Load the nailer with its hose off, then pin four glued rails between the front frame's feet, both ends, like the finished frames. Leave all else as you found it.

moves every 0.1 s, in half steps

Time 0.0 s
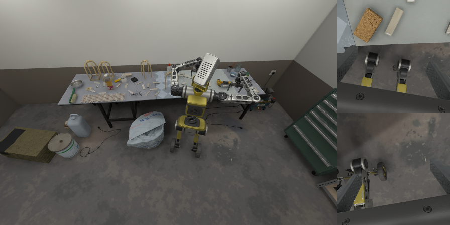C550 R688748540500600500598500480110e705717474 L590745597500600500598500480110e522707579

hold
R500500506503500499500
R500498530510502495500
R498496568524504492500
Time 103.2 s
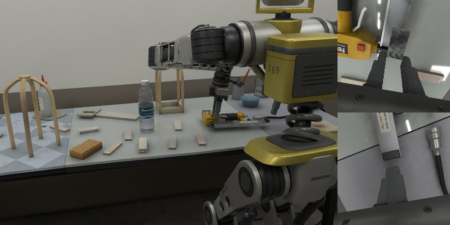C519 R609621584474597498493500600000e687544561 L548620579486599498507499400024e492551545

L526530519
L508524506503500499500
hold
hold
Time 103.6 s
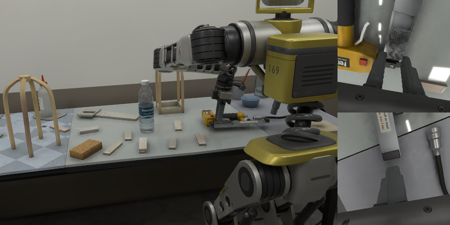C519 R609621584474597498493500600000e687544561 L550624580486599499507500400024e496554546

hold
L496514500
L496526500500502500500
L496526500
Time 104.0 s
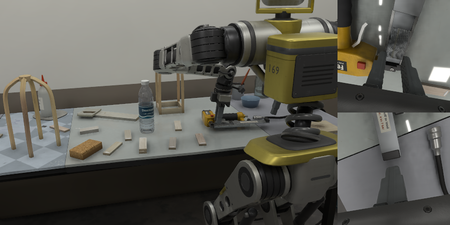C519 R609621584474597498493500600000e687544561 L550627580486599499506500400024e496555546

L498516499500500500507
L500508500
hold
hold
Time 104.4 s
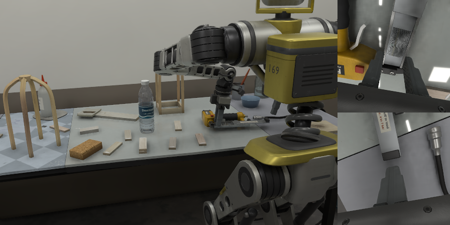C519 R609621584474597498493500600000e687544561 L549629580486599499506500400031e497556545

L500496500
L500484500
L500470500
L500466500
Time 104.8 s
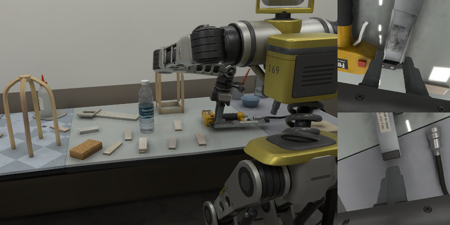C519 R609621584474597498493500600000e687544561 L550625580486599499506500400031e496555546

L500468500
L498482499
L500494500
L500500500
hold
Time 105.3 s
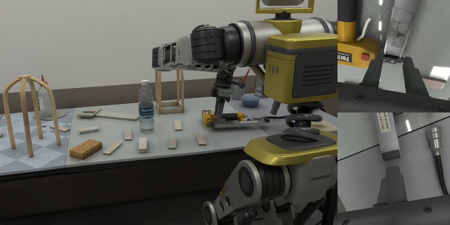C519 R609621584474597498493500600000e687544561 L549621580486599499507500400031e495553546

R500502500 L501500503501500498539
R503514499 L511502519503502488500
R504526500 L522504537506502474500
R503528499500502500500e493504505 L535506557509502460500
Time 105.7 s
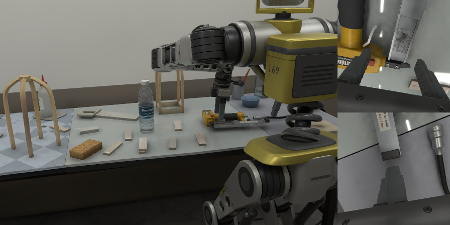C519 R609624584474597498493500600000e687545561 L552622584495600501506502400070e494554545

R498524499 L543506572512502452500
R498514499 L546508578513502451500
L545512571512502452500
L538526550510502467500
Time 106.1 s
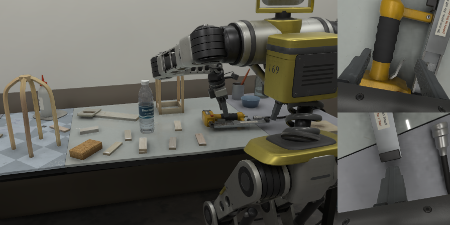C519 R609627583474597498494500600000e686545562 L561624599530595509506508400070e495560543

R500500500 L527540527505502485500
L523544511503500495500
L517538506503500499460
L510524503502500501460
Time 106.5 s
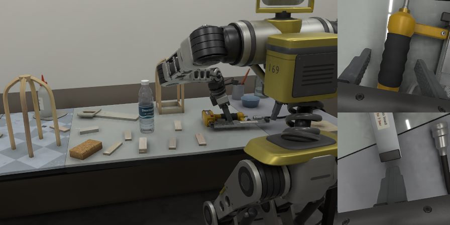C519 R609627584474597498494500600000e686545562 L566632603537592512506510401068e501566543

L504508502500500500460
L500500500500500500463
R496500500
R478500500
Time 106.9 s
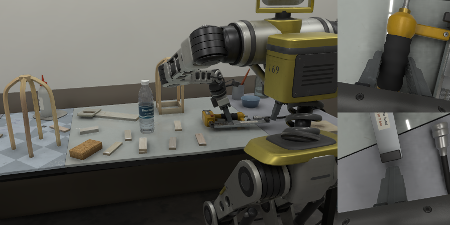C519 R609627583474597498494500600000e686546562 L566633603537592512506510401037e501566543

R459500498
R450500498
R448500497
R450500498
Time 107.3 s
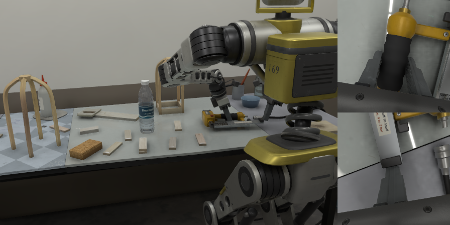C519 R599627583474597498494500600000e679548568 L566633603537592512505510401037e501566543

R454498498
R459498498
R463500498
R467500499
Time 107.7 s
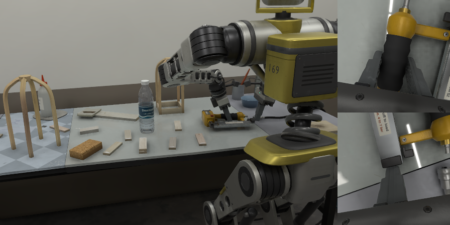C519 R590627582474597498494500600000e672551572 L566633603537592512505510401037e501566543

R470500498
R470500497
R472500498e475500515 L500500500500498500500
R482500500
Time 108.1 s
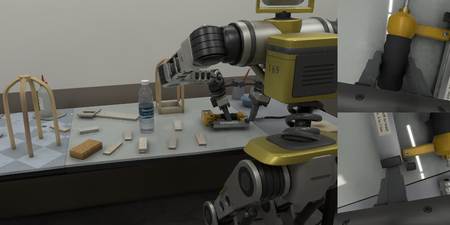C519 R585628582475597498495500600000e667552575 L566633603537592511504511401037e501566543

R491496500 L504500500
R510492503
R529488510501498503540
R544482533503500504540
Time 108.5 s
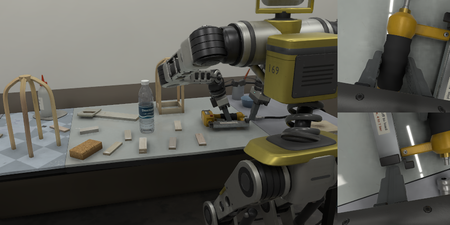C519 R587626583474597499494500600000e669550574 L566633603537592512506511401037e501566543

R547478559505500504540
R545486580509500504527
R545500586513498506500
R536506571511498505500
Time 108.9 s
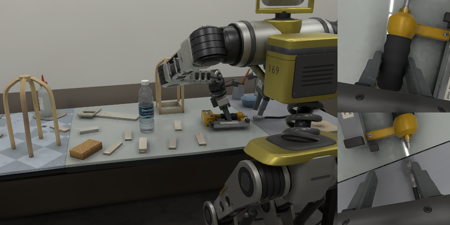C519 R597623598470595504493493600055e676547570 L566633603537592512506511401037e501567543

R526506551507500504500
R513502529
R505500509502500501500
hold
